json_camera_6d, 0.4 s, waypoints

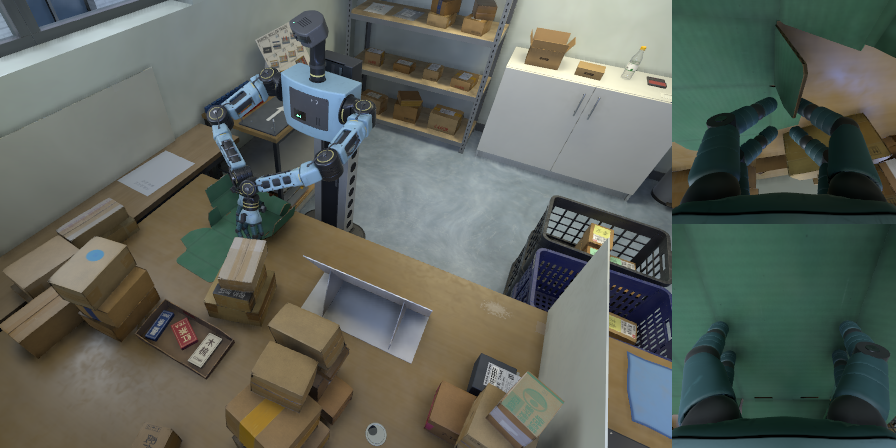R -371 -36 1652, -1 71 70, 53 -59 60, 112, tips 19 -66 131, 19 66 131, -19 66 131, -19 -66 131. L -340 66 1488, -11 93 35, 88 25 -41, 14, tips 18 15 130, 19 -15 130, -19 -15 130, -19 14 131. Base. Camera 1186, 3 -70 -72
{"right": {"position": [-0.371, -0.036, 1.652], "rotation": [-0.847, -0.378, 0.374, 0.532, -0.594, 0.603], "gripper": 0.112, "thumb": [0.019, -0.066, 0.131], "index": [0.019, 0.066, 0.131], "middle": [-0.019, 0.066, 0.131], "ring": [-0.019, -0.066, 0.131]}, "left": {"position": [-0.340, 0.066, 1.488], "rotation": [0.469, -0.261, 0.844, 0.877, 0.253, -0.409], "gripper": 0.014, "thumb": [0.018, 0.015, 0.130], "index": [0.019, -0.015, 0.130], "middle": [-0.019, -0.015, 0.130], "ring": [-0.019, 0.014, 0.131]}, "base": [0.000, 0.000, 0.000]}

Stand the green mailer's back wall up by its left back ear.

{"right": {"position": [-0.372, -0.032, 1.658], "rotation": [-0.847, -0.376, 0.376, 0.532, -0.596, 0.601], "gripper": 0.101, "thumb": [0.018, -0.060, 0.133], "index": [0.019, 0.057, 0.134], "middle": [-0.019, 0.065, 0.132], "ring": [-0.019, -0.064, 0.131]}, "left": {"position": [-0.341, 0.067, 1.488], "rotation": [0.469, -0.262, 0.843, 0.877, 0.255, -0.408], "gripper": 0.000, "thumb": [0.018, 0.007, 0.131], "index": [0.019, -0.008, 0.131], "middle": [-0.019, -0.007, 0.131], "ring": [-0.019, 0.006, 0.131]}, "base": [0.000, 0.000, 0.000]}
